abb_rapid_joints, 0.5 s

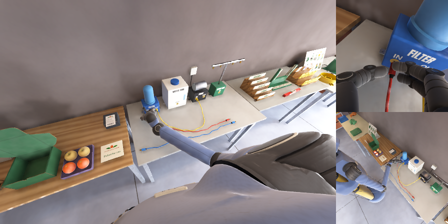R joints 12 20 -36 103 24 -62 93, 838 -151 58, 76 -7 -65, 12 -96 25, 15, tips 0 -22 160, 15 9 157, -15 23 162. Torso joints 877. Base. Head -24 49. Camera 125 -35 889, 60 -26 -76, -41 -91 0
MoveAbsJ [11.6,20.0,-35.8,102.6,24.3,-61.7,92.9], vmax, fine, tool0;
g_MoveTo 15.0;
Set_thumb [0.0,-21.7,159.9];
Set_index [15.2,9.1,156.9];
Set_middle [-15.2,22.5,161.5];
Set_torso [876.7];
Set_base [0.0,0.0,0.0];
Set_head [-23.9,49.0];

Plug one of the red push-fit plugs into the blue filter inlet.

MoveAbsJ [10.7,22.5,-38.1,103.7,24.9,-57.3,92.2], vmax, fine, tool0;
g_MoveTo 18.6;
Set_thumb [0.0,-22.0,158.4];
Set_index [15.2,19.5,159.6];
Set_middle [-15.2,20.2,160.0];
